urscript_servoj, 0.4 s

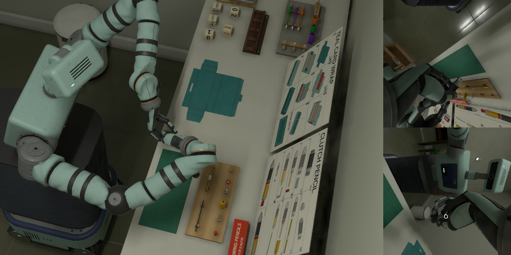R joints 103 39 -48 63 -90 139 4, 534 -29 175, -14 66 -74, -98 0 19, 9, tips 12 27 105, 18 49 106, 4 48 106. L joints 153 57 -112 125 89 -37 -37, 521 -6 150, 89 -15 -43, 42 65 64, 10, tips 13 -25 105, 17 -48 105, 3 -47 105. Torso joints 93. Base. Camera 794 -969 1777, -11 52 -84, 97 24 2
servoj([1.7973, 0.6883, -0.8378, 1.1010, -1.5728, 2.4212, 0.0649]) # right
rq_move(226) # right
set_thumb([0.012, 0.027, 0.105]) # right
set_index([0.018, 0.049, 0.106]) # right
set_middle([0.004, 0.048, 0.106]) # right
servoj([2.6770, 0.9928, -1.9576, 2.1846, 1.5570, -0.6499, -0.6504]) # left
rq_move(224) # left
set_thumb([0.013, -0.025, 0.105]) # left
set_index([0.017, -0.048, 0.105]) # left
set_middle([0.003, -0.047, 0.105]) # left
set_torso([0.093])
set_base([0.000, 0.000, 0.0000])

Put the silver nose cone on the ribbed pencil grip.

servoj([1.4872, 0.6830, -0.4842, 1.3306, -1.3595, 1.8782, 1.2303]) # right
rq_move(255) # right
set_thumb([0.013, 0.032, 0.103]) # right
set_index([0.017, 0.046, 0.105]) # right
set_middle([0.004, 0.045, 0.105]) # right
servoj([2.6777, 0.9922, -1.9574, 2.1857, 1.5549, -0.6509, -0.6478]) # left
rq_move(254) # left
set_thumb([0.014, -0.047, 0.097]) # left
set_index([0.017, -0.036, 0.099]) # left
set_middle([0.004, -0.039, 0.101]) # left
set_base([0.000, 0.000, -0.0001])
